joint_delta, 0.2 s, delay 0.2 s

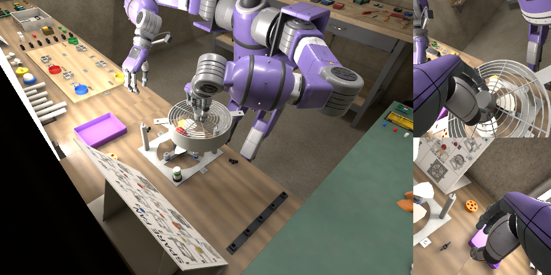R joints 122 66 -104 134 59 -63 61, 436 -165 191, 1 0 -100, 96 29 1, 33, tips 15 23 124, 24 70 125, 6 71 126, -10 40 66. L joints 113 52 -85 102 126 -80 -67, 413 131 235, 1 -1 -100, 44 90 0, 28, tips 15 -25 124, 24 -68 125, 6 -69 125, -10 -42 56. Torso joints 472. Base. Camera 841 566 727, -52 -49 -70, -72 70 4

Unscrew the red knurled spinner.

R490374514515453342760501t500500501i500500500m500500500r500500499 L507663498517510473475485t502481495i499511497m500509497r500500500 T499 B500500500
